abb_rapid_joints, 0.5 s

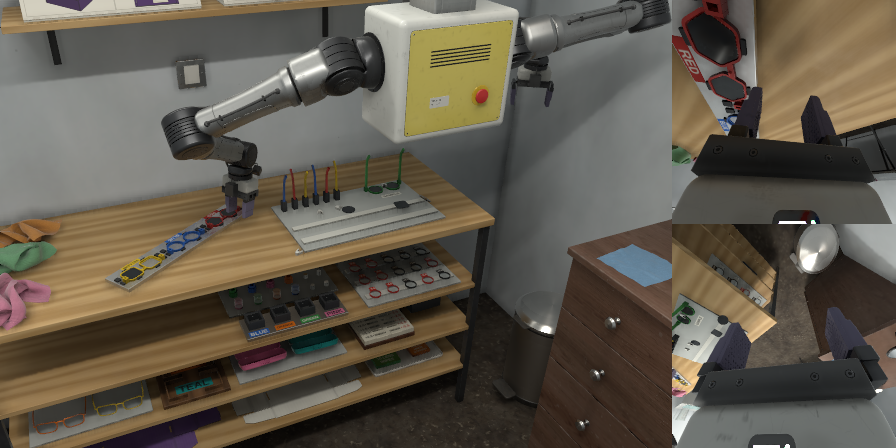R joints 53 111 -79 129 85 -64 55, 241 -520 306, 0 0 -100, -57 -82 0, 94. L joints 36 65 -77 104 55 -69 -11, 357 402 67, -7 12 -99, -84 -53 -1, 50. Torso joints 498. Base. Camera -1198 810 959, 78 -36 -51, -42 -91 0
T_ROB_R: MoveAbsJ [53.0,111.3,-78.6,129.5,85.1,-63.8,55.5], vmax, fine, tool0;
T_ROB_R: g_MoveTo 94.0;
T_ROB_L: MoveAbsJ [35.6,64.8,-76.5,104.3,54.9,-69.2,-11.5], vmax, fine, tool0;
T_ROB_L: g_MoveTo 50.0;
Set_torso [497.5];
Set_base [0.0,0.0,0.0];

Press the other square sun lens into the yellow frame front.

T_ROB_R: MoveAbsJ [53.0,111.3,-78.6,129.5,85.0,-63.8,55.6], vmax, fine, tool0;
T_ROB_L: MoveAbsJ [32.3,57.1,-79.4,117.2,44.5,-77.2,-1.7], vmax, fine, tool0;
Set_base [0.0,0.1,0.0];
